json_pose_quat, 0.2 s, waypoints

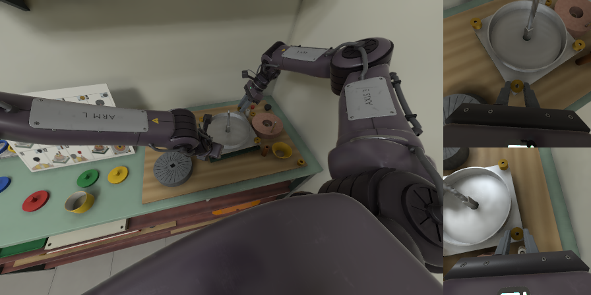R 617 -377 950, 13 48 -87, 97 -26 0, 27. L 441 -143 950, 36 -36 -86, -71 -71 0, 27. Base. Head -25 54. Camera 122 -34 1441, 52 -25 -82, -43 -90 0
{"right": {"position": [0.617, -0.377, 0.950], "rotation": [0.159, -0.766, -0.588, -0.206], "gripper": 0.027}, "left": {"position": [0.441, -0.143, 0.950], "rotation": [0.099, 0.891, -0.370, 0.242], "gripper": 0.027}, "base": [0.000, 0.000, 0.000], "head": [-0.441, 0.951]}

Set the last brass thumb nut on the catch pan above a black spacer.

{"right": {"position": [0.617, -0.378, 0.945], "rotation": [0.158, -0.766, -0.588, -0.206], "gripper": 0.000}, "left": {"position": [0.441, -0.143, 0.946], "gripper": 0.000}}
